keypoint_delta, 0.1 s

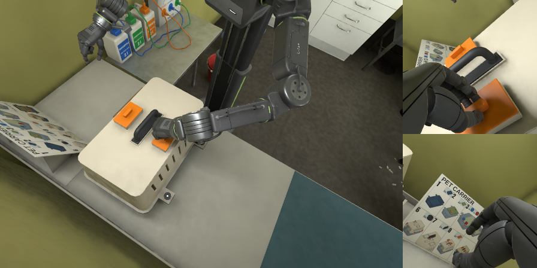R -323 558 559, -20 95 -24, -61 -31 -73, 18, tips 12 18 105, 12 61 105, 6 37 62, -8 34 55, -18 33 50. L -43 590 288, -2 100 3, 90 3 -42, 7, tips 13 -29 104, 21 -49 105, 5 -50 105, -9 -36 47, -18 -35 43. Base. Camera 903, 11 89 45, 99 -12 0

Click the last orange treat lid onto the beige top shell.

R500500500497499497502502503t500499500i500500500m500500500r500500500l500500500 L500501500494499503507500497t500491498i499504499m499504498r500500500l500500500 B500500500
